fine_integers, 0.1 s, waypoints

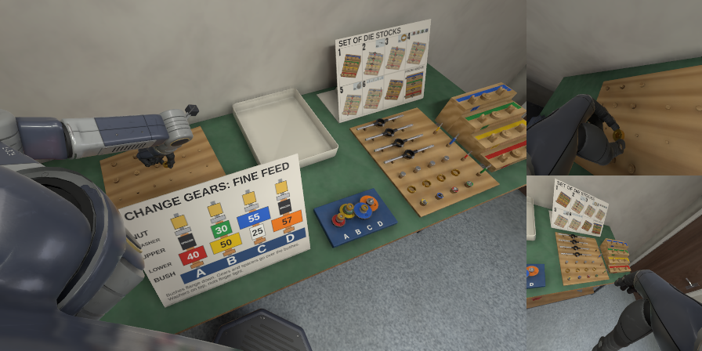R 432 -401 451, 0 0 -100, 100 0 0, 96, tips 15 -12 123, 21 106 124, 4 106 125, -13 107 122, -28 104 102. L 410 489 118, 0 0 -100, -1 -100 0, 7, tips 15 -31 124, 16 -61 126, 6 -45 63, -10 -42 56, -22 -42 51. Base. Head 24 56. Camera 98 29 738, 52 23 -83, 40 -92 0
43156,-40054,45115,-22219,-22188,10,9600,1494,-1204,12306,2111,10565,12424,395,10633,12532,-1255,10668,12163,-2814,10436,10223,40988,48923,11784,-31373,80,45,667,1513,-3085,12403,1600,-6053,12559,622,-4451,6307,-1042,-4186,5617,-2193,-4174,5114,0,0,0,4112,9704

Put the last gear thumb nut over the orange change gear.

43183,-40129,45089,-22220,-22188,-2,9600,1492,-1200,12307,2112,10562,12425,393,10631,12533,-1256,10666,12164,-2815,10434,10224,44201,44940,12864,-31359,1885,38,0,1616,-4239,12097,1752,-4942,12217,619,-4464,6316,-1052,-4240,5571,-2150,-4175,5096,8,-33,-2,3999,9636
